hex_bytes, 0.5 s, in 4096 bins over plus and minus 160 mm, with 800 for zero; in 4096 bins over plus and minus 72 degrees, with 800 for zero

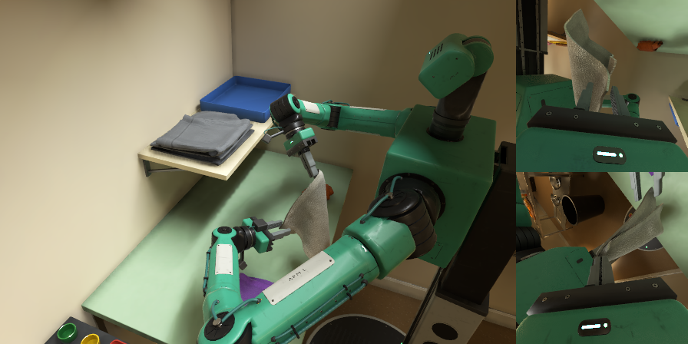R 171 556 816, 40 70 -59, -33 71 62, 2. L 90 737 770, 83 21 52, -53 0 85, 34. Base. Camera 953, 1 56 83, 100 -2 0

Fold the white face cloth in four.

800800800800800800FFF8008077FC800800800C3E800800800
